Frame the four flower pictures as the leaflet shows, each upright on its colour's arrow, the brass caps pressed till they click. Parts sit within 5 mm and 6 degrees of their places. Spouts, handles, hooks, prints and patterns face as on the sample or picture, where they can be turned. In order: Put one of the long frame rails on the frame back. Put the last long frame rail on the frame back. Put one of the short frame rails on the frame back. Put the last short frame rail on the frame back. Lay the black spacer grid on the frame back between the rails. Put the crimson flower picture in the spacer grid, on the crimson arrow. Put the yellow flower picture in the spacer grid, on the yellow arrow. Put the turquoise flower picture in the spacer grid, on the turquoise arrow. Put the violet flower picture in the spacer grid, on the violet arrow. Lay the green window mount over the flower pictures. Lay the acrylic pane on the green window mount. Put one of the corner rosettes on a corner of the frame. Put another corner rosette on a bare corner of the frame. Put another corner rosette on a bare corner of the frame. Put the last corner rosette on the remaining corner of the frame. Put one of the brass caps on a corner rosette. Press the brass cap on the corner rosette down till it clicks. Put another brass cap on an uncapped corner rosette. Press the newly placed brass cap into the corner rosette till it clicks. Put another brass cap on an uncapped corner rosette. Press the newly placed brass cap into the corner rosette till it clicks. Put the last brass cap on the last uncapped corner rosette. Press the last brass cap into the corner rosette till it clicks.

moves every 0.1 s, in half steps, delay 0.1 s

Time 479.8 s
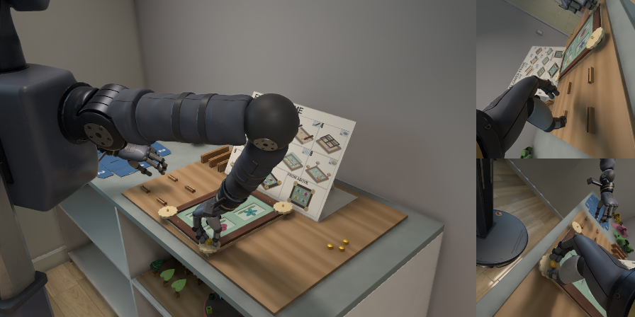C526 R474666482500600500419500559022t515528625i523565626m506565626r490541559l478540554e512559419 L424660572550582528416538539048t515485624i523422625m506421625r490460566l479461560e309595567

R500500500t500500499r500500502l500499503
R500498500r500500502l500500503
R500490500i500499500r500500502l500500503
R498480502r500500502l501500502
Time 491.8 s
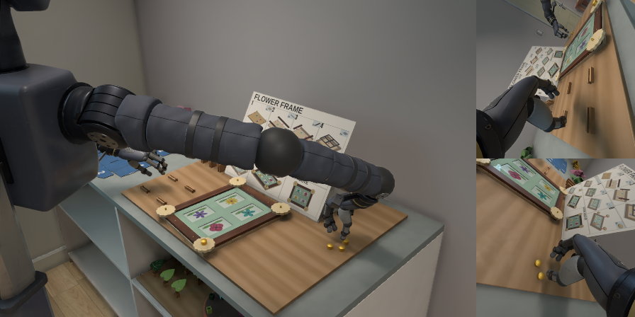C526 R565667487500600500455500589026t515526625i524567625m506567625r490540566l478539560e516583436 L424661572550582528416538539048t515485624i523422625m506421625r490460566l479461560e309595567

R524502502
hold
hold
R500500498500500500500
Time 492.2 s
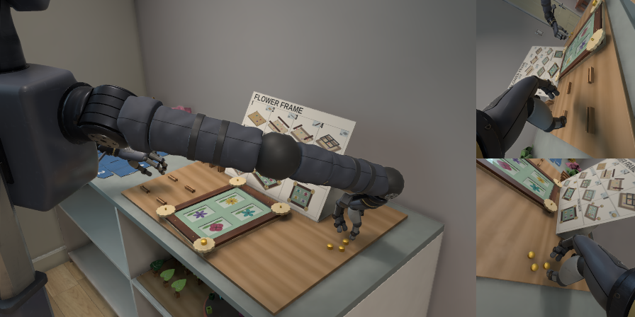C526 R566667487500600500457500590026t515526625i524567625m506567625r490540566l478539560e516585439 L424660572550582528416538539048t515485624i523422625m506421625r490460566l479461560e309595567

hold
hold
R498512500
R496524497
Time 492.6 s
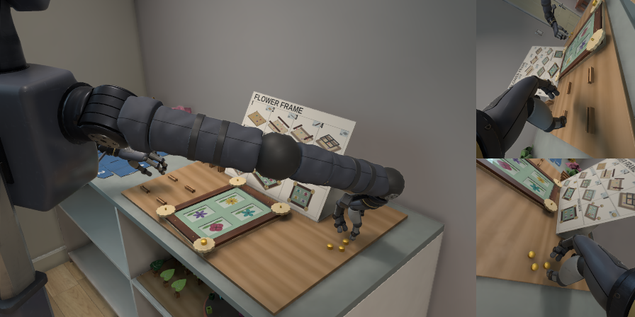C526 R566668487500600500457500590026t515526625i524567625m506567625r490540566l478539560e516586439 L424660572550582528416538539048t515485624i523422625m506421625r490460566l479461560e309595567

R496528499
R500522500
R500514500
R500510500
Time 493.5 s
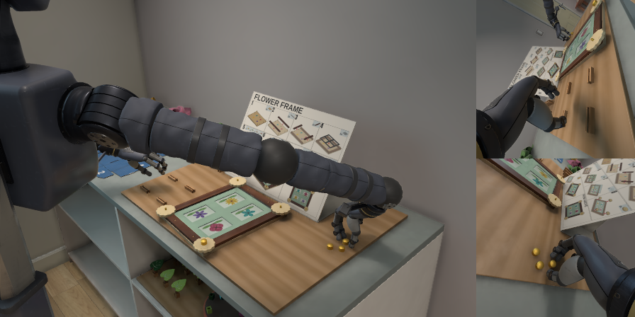C526 R566673487500600500457500590022t515527625i524565626m506565625r490540566l478539560e515590442 L424660572550582528416538539048t515485624i523422625m506421625r490460566l479461560e309595567

Rt500506500i500494500m500495500
Rt500507499i500494500m500495500
Rt500507499i500494500m500495500
Rt500507499i500494500m500495500
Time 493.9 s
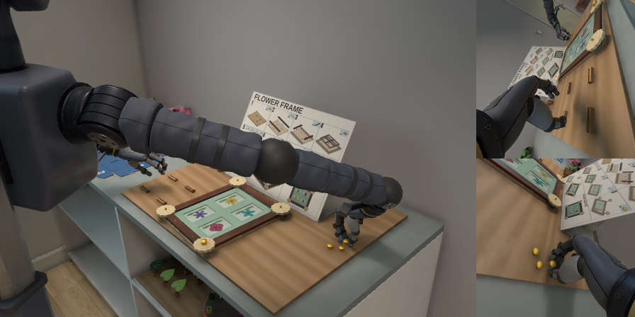C526 R566673487500600500457500590012t515532625i524559626m506559625r490540566l478539560e515590442 L424660572550582528416538539048t515485624i523422625m506421625r490460566l479461560e309595567

Rt500501500i499497500m500495500
Rt501505499i499497499m500498499
Rt501510497i499496498m500497498r500500497l500500498
Rt501512497l501500497
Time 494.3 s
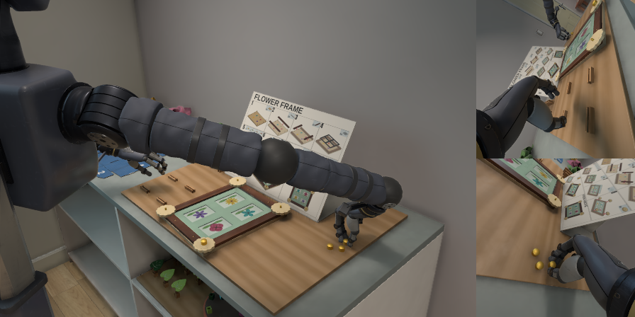C526 R566673487500600500457500590010t515532625i524557626m506557625r490540565l478539559e515590442 L424660572550582528416538539048t515485624i523422625m506421625r490460566l479461560e309595567

R500496500i499495498m500496498r500500497
R498488502r500500497l501501497
R493476509i498494498m500495498
R481462521r500500497l500500498
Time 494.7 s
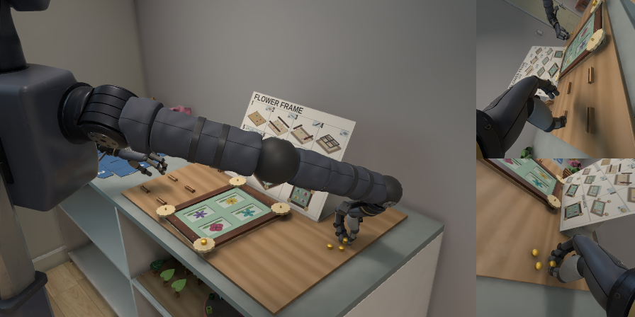C526 R565671488500600500456500590009t515533625i524557626m507558625r490540561l479540555e516587440 L424661572550582528416538539048t515485624i523422625m506421625r490460566l479461560e309595567

R464458539502502500500i499494498r500500497l500500498
R446462560502504500500
R432474574r500501498l500501498
R427486580500502500500
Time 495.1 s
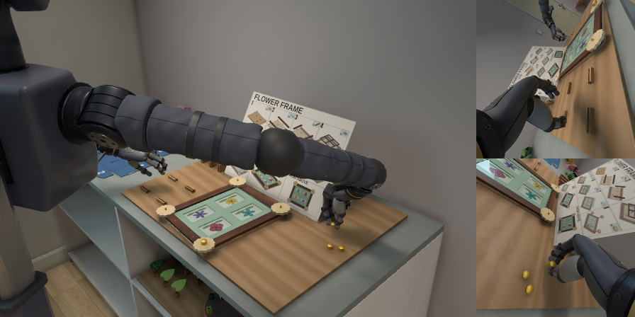C526 R555663499500600500458500591009t515533625i525557626m507558625r490541558l479540553e516579433 L424660572550582528416538539048t515485624i523422625m506421625r490460566l479461560e309594567

R425494581
R425496581r499501499l500501499
R425496581
R425494579500502500500
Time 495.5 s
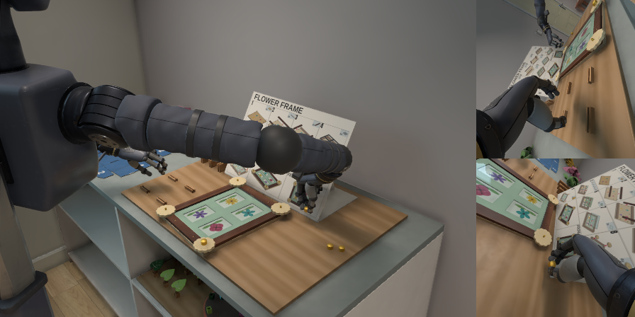C526 R539662517500600500459500591009t515533625i525557626m507558625r490542557l478542552e516580435 L424660572550582528416538539048t515485624i523422625m506421625r490460566l479461560e309595567

R423496579t502511497r500501499
R423496579
R423496581502502500500
R425494581e501514547
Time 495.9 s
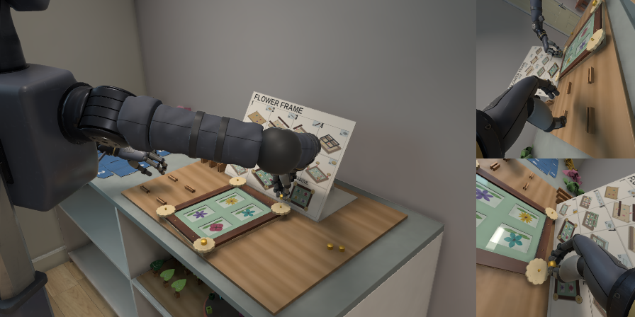C526 R523661534500600500460500592009t515533625i525557626m507558625r490542556l478542551e517584442 L424660572550582528416538539048t515485624i523422625m506421625r490460566l479461560e309595567

R425494581e500514555
R425494581500502500500e497518560
R425498579e494520564
R425496579
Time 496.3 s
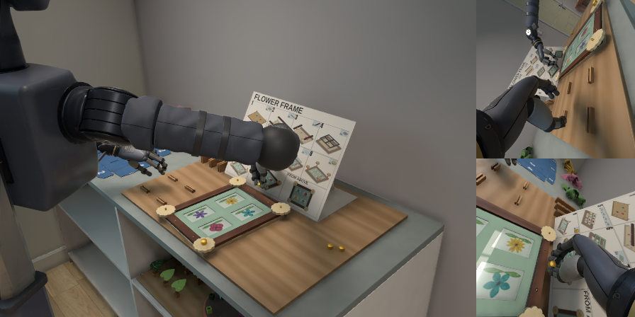C526 R507660551500600500461500592009t515533625i525557626m507558625r490543556l478542551e516588455 L424661572550582528416538539048t515485624i523422625m506421625r490460566l479461560e309595567

R427494578500502500500
R430494574
R449496555502504500500
R476496525502502500500
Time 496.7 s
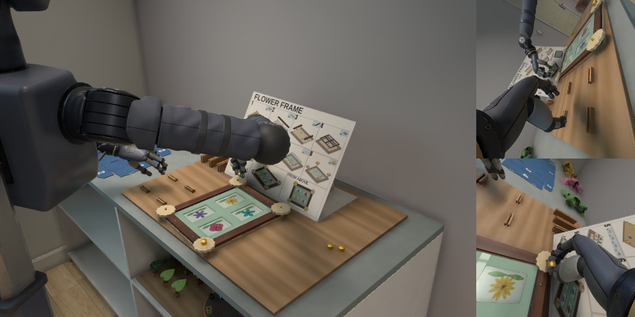C526 R493659567500600500463500593009t515533625i525557626m507558625r490543556l478542551e513591469 L424661572550582528416538539048t515485624i523422625m506421625r490460566l479461560e309595567

hold
hold
hold
hold
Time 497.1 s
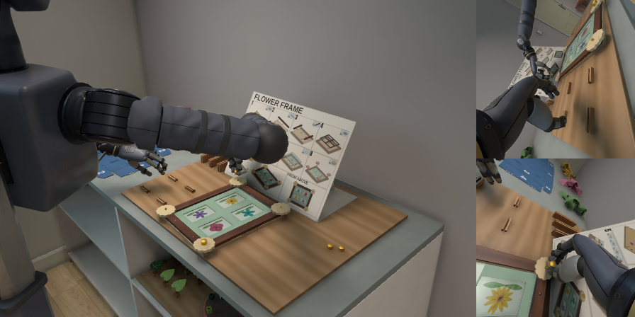C526 R493659567500600501462500593009t515533625i525557626m507558625r490543556l478542551e513591469 L424660572550582528416538539048t515485624i523422625m506421625r490460566l479461560e309595567

R500504500
R500508498
R501514496
R503518496
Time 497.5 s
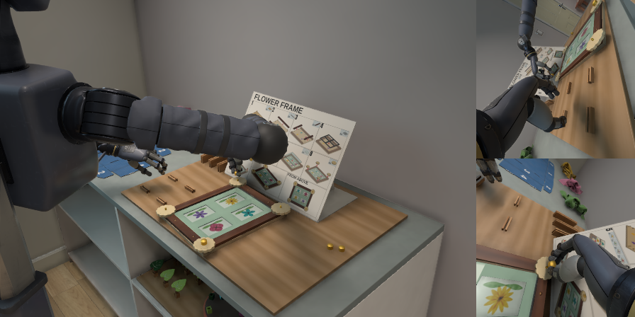C526 R493661566500600500462500593009t515533625i525557626m507558625r490543556l478542551e513592469 L424660572550582528416538539048t515485624i523422625m506421625r490460566l479461560e309595567

R503518496
R500516498
R498514500
R498510500
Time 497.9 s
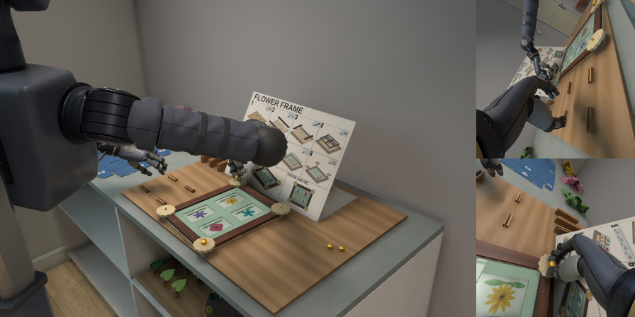C526 R493665566500600501462500593009t515533625i525557626m507558625r490543556l478542551e512594469 L424660572550582528416538539048t515485624i523422625m506421625r490460566l479461560e309595567

R500506500
R500504500t501508498i499496499m499496499
R500502500t500503500i500499500m500499500
Rt500499500i500501500m500501500
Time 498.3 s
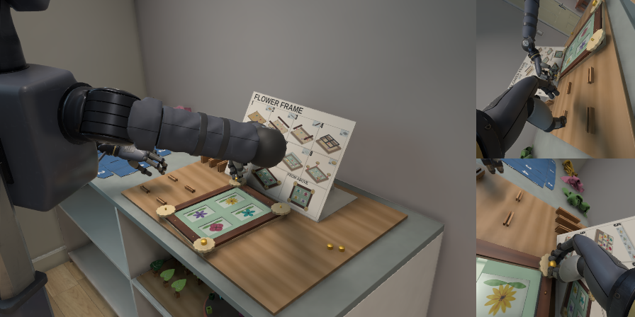C526 R493665566500600501462500593009t515533625i525557626m506558626r490543556l478542551e512594469 L424660572550582528416538539048t515485624i523422625m506421625r490460566l479461560e309595567

Rt500498500i500502500m500502500
Rt500497500i500503500m500503500
Rt500496500i500504500m500504500
Rt500494499i499506499m500506499r500500503l500499501
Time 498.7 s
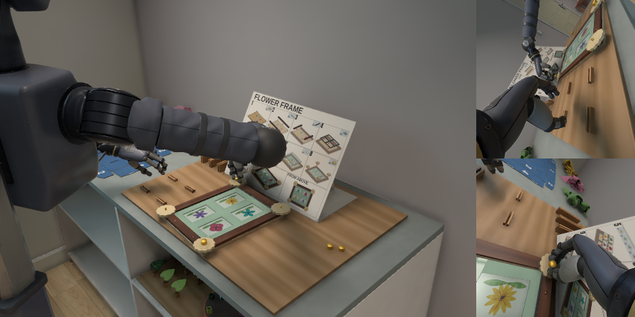C526 R493665566500600500462500593015t515530625i525561626m506561626r490543556l478542551e512594469 L424661572550582528416538539048t515485624i523422625m506421625r490460566l479461560e309595567

Rr500499504l501498505
Rt500498499r500498507l500499504
Rt500501500r500499504l500499502
R500498500r500501503l500500502
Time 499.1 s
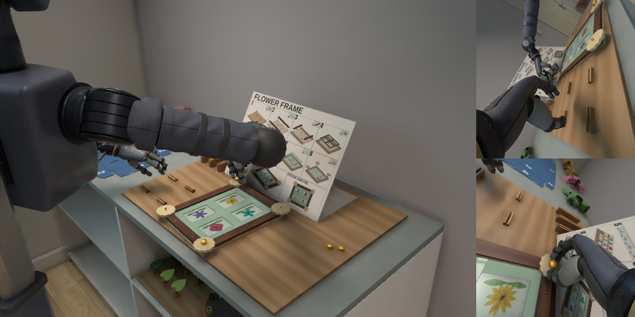C526 R493666566500600500462500593024t515526624i524565625m506566625r490541562l478540555e512594469 L424660572550582528416538539048t515485624i523422625m506421625r490460566l479461560e309595567

R500488500t500502500r500500502
R499478504r500499503
R496480516l501500502
R492490527
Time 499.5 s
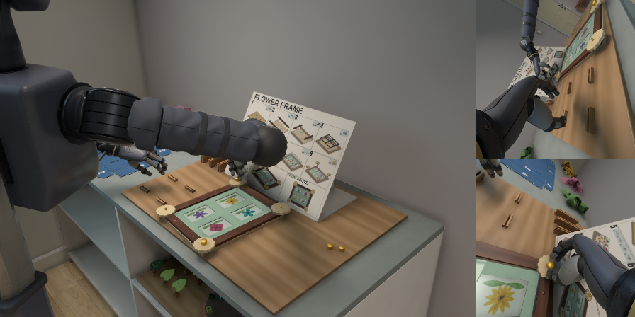C526 R493662567500600501462499593022t515528624i524565625m506566625r490540565l478540558e512593470 L424660572550582528416538539048t515485624i523422625m506421625r490460566l479461560e309595567

R492502527
R495510519l500499501
R499514508
R500518502
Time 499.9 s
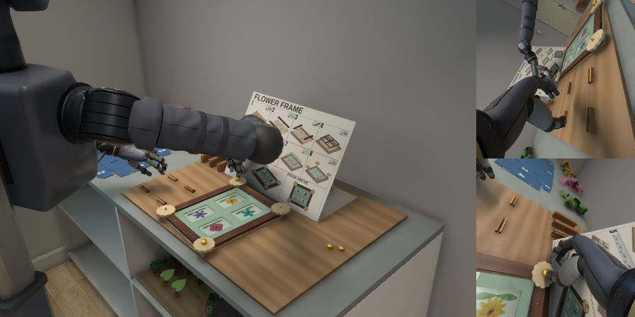C526 R492662572500600501463500593026t515524625i524565625m506566625r490540566l478539559e511594474 L424660572550582529416538539048t515485624i523422625m506421625r490460566l479461560e309595567

R500518500t500505500
Rt500506499
Rt500508499
Rt501510499
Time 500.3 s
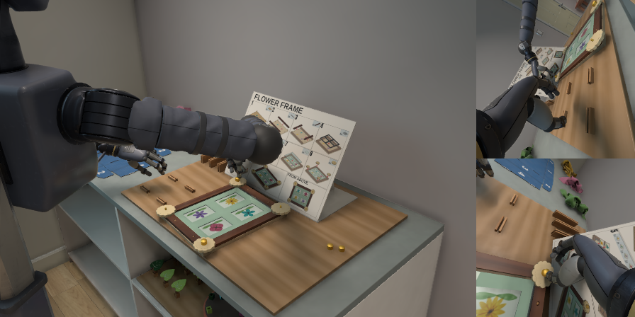C526 R492663571501600500463500593028t514522625i524565625m506566625r490540566l478539559e511594474 L424660572550582529416538539048t515485624i523422625m506421625r490460566l479461560e309595567

Rt502511499
Rt502512498
Rt502512498
R498506502500500502500t503513498
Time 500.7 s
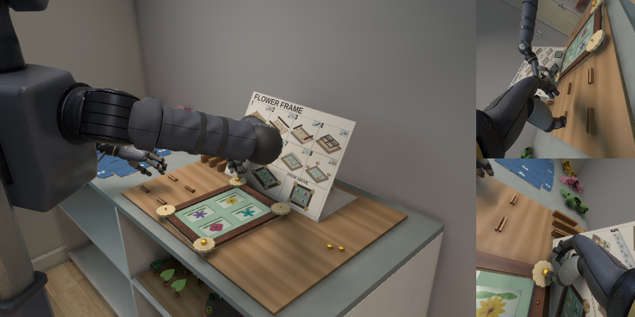C526 R492663571501600500463500593026t514524625i524565625m506566625r490540566l478539559e511594474 L424660571550582529416538539048t515485624i523422625m506421625r490460566l479461560e309595567

R496500501t502511498i500499500m500498500e502492500
R498496500t501505499i500496501m500496501
R499496496t501503499
R500498490i500495500m500495500
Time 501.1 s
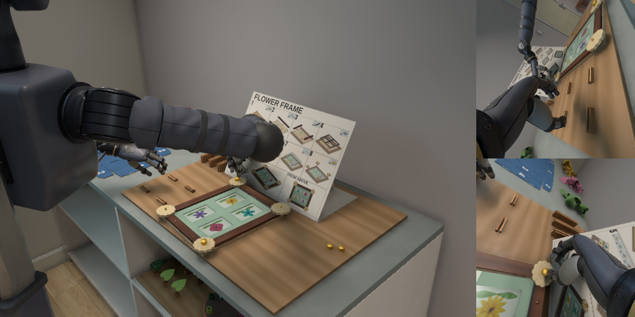C526 R492662571500600500462500593018t515529624i524562626m506562626r490540566l478539559e511593474 L424661572550582528416538539048t515485624i523422625m506421625r490460566l479461560e309594567

R502498486t501500500i500493500m500494500
R504500484i500494499m500494499
R504500486i500493499m500494499
R504502486i500494500m500495500
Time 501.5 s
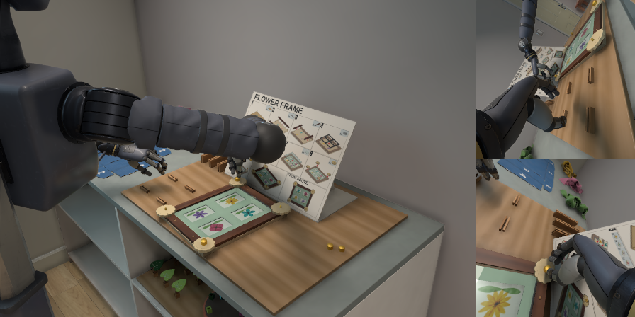C526 R493662568500600500462500593011t515528624i524555625m506555625r490540566l478539559e512592471 L424660572550582528416538539048t515485624i523422625m506421625r490460566l479461560e309594567

R504502488m500496500
R504504490t500505499i499499499m500499499
R501508496t501516496i498494497m499495497r500500498l501501499
R500512498t500506500i500499500m500499501r500500501l501500500
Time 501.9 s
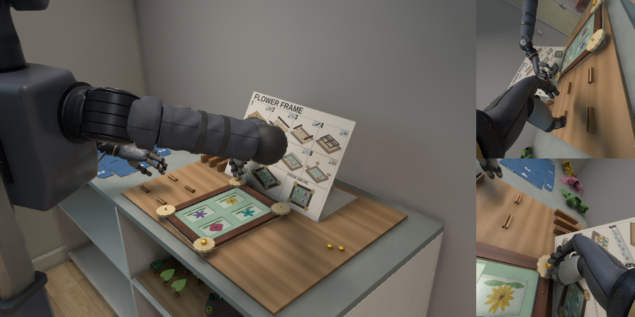C526 R493663566500600500463500593001t516535623i523550624m506551624r490540565l479539559e513592469 L424660572550582528416538539048t515485624i523422625m506421625r490460566l479461560e309594567

R500514500t499502501i501503501r500500501
R502520498t499500502r500500501l500500501
R501522496t500503500
R499522496t501507498i499496499m500500501r500500499l500500499
